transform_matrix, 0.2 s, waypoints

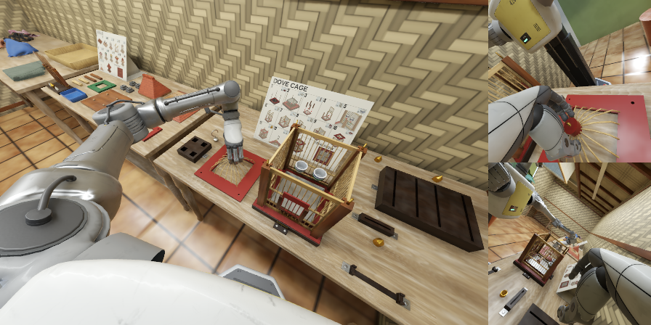R 512 -513 326, 6 34 -94, 16 93 34, 36, tips 13 15 134, 16 87 136, 7 47 80, -11 44 72. L 546 213 83, 0 0 -100, 87 49 0, 44, tips 14 -20 134, 25 -80 136, 6 -81 135, -11 -82 131. Base. Camera 129 22 584, 61 20 -77, 31 -95 0
right matrix: -0.985 0.162 0.059 0.512 0.173 0.925 0.338 -0.513 0.000 0.343 -0.939 0.326; gripper: 0.036; thumb: 0.013 0.015 0.134; index: 0.016 0.087 0.136; middle: 0.007 0.047 0.080; ring: -0.011 0.044 0.072
left matrix: -0.493 0.870 -0.003 0.546 0.870 0.493 -0.001 0.213 0.001 -0.003 -1.000 0.083; gripper: 0.044; thumb: 0.014 -0.020 0.134; index: 0.025 -0.080 0.136; middle: 0.006 -0.081 0.135; ring: -0.011 -0.082 0.131
base: 0.000 0.000 0.000

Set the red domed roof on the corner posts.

right matrix: -0.985 0.162 0.059 0.512 0.173 0.925 0.338 -0.513 0.001 0.343 -0.939 0.326; middle: 0.006 0.047 0.081; ring: -0.011 0.043 0.071
left matrix: -0.493 0.870 -0.003 0.547 0.870 0.493 -0.001 0.213 0.000 -0.003 -1.000 0.083; gripper: 0.025; thumb: 0.016 -0.035 0.135; index: 0.026 -0.075 0.137; middle: 0.006 -0.074 0.137
